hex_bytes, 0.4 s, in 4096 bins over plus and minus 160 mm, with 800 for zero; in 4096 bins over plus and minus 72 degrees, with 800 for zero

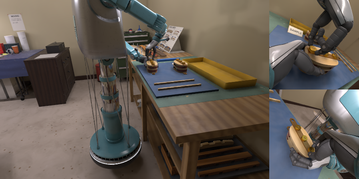R 112 315 1265, 0 100 0, -89 0 -45, 10, tips 15 29 124, 16 64 124, 7 43 72. L 114 365 1230, 10 31 -95, -99 -6 -13, 70, tips 16 -3 125, 22 -90 125, 5 -87 125. Base. Camera 1266, -2 41 91, 100 5 0

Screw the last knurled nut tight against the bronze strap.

8077EE805803801A36FFF8008008008008008008018037CE8008008008008008006CA800800800800800800800800800800800800
